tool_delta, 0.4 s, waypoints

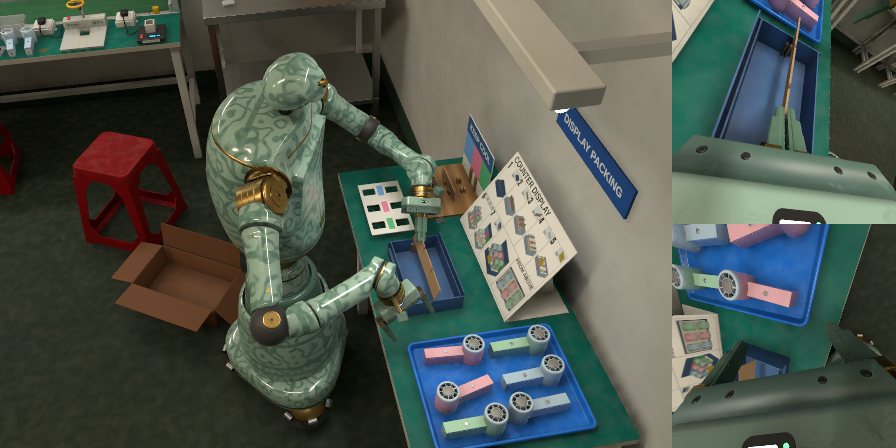R 165 1367 991, 42 91 -1, -80 37 -48, 110. L 222 1400 1325, -4 64 -77, -95 -26 -17, 2. Base. Camera 1489, -2 71 70, 100 2 0

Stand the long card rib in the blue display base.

R500500500 L493497505500501500498 B500500500
